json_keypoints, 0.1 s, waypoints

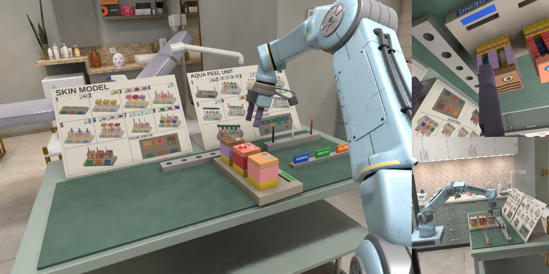R 661 -146 139, 4 25 -97, -99 17 0, 62. Camera -77 265 409, 89 -30 -34, -34 -94 -7
{"arm": {"points": [656.8, -176.1, 255.5, 701.8, -152.9, 139.3, 621.1, -139.3, 139.6]}}

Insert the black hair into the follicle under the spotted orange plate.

{"arm": {"points": [690.6, -231.1, 249.8, 712.6, -228.9, 130.3, 676.7, -214.5, 130.2]}}
